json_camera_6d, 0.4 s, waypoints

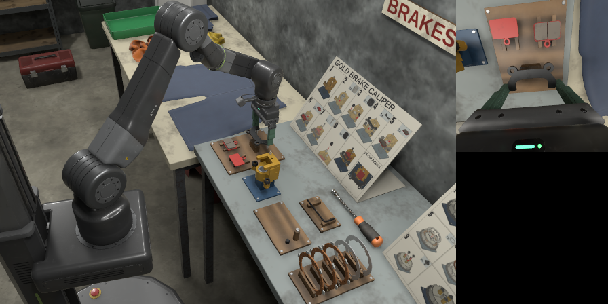R 119 -68 1445, -2 75 66, -39 -61 69, 99. Base. Camera 970, 2 -75 -66
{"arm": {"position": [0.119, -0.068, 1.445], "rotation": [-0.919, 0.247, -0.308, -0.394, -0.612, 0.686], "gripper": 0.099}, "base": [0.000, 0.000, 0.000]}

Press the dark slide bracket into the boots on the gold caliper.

{"arm": {"position": [0.120, -0.121, 1.378], "rotation": [-0.919, 0.246, -0.309, -0.394, -0.612, 0.686], "gripper": 0.089}, "base": [0.000, 0.000, 0.000]}
